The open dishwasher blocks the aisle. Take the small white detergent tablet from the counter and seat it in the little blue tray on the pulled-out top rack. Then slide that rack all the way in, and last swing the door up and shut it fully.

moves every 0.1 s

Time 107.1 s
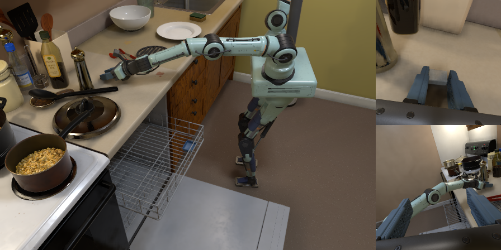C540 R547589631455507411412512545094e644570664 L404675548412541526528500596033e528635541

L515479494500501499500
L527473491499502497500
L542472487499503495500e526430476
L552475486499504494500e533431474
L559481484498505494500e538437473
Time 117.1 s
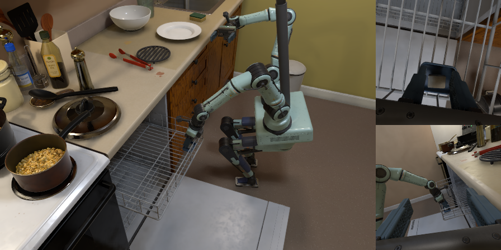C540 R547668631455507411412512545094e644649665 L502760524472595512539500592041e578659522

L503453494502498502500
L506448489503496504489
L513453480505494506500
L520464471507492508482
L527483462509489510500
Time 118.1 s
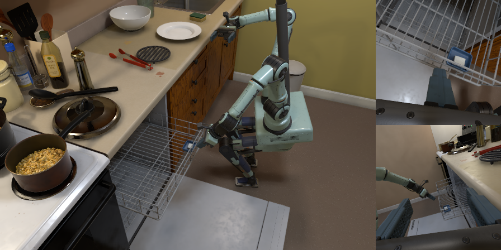C540 R547668631455507411412512545094e644649665 L516746503449583521518487597000e593651524

L481525499503497504500
L473514507502499503500
L469505512501500503500
L466501515501501504500
L460500517501502505500
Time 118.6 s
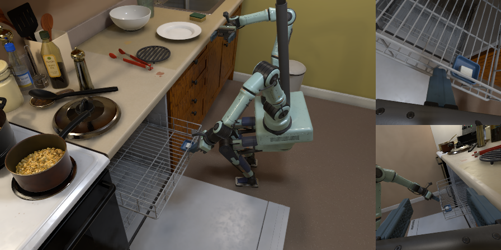C540 R547668631455507411412512545094e644649665 L505754504442579523516483597000e584656520

L456500519501502505500
L450500521502502506500
L445500523502502506500
L442499525502503507500
L441499525502503507500
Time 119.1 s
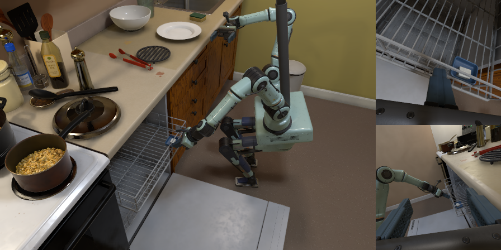C540 R547668631455507411412512545094e644649665 L483755513437573527521482596000e574663519

L441499525502503507500
L442499525502502507500
L445499523502502507500
L450499521502502507500
L459499517
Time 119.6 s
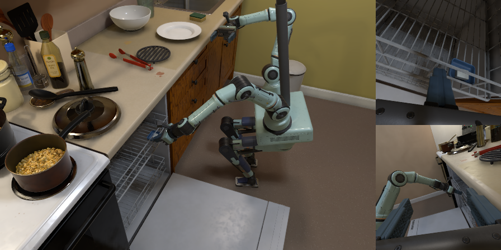C540 R547668631455507411412512545094e644649665 L459754523431565532526482595000e560675520

L467499514501501504500
L476500510500501503500
L482500508
L482500507500500502500
L481500508
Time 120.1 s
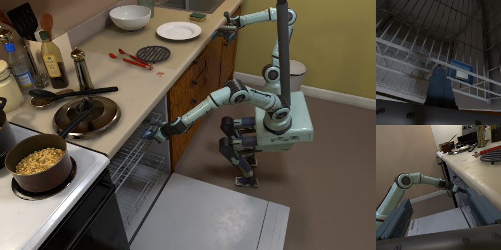C540 R547667631455507411412512545094e644649665 L452754526430563533528482594000e555680522

L480500508
hold
hold
hold
L486500506501501503500
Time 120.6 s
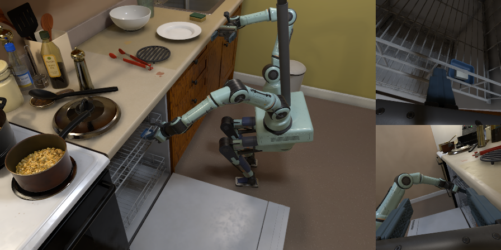C540 R548667631455507411412512545094e644649665 L452754526430564533528482594000e555680523

L494499503501502502500
L511500497501503501500
L530502490502505499500
R500500500 L550509482503506497500
L560515479504508495500
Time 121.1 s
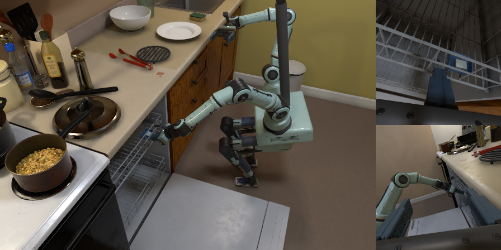C540 R547668631455507411412512545094e644649665 L460755524432564537532480593000e560677519

L562523480505508495500
L562528482505509495500
L561533482505508495500
L559535484505508495500
L558538485505507495500
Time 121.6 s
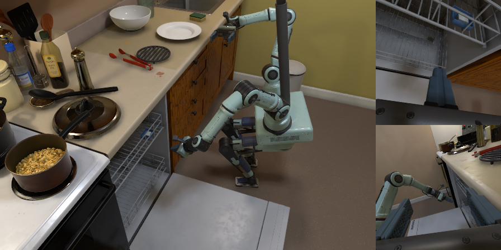C540 R547668631455507411412512545094e644649666 L483765516441565548540472587000e566675512

L557538485505507495500
L556539486505506495500
L556540486504506496500
L556540487504505496500
L555539486503504497500
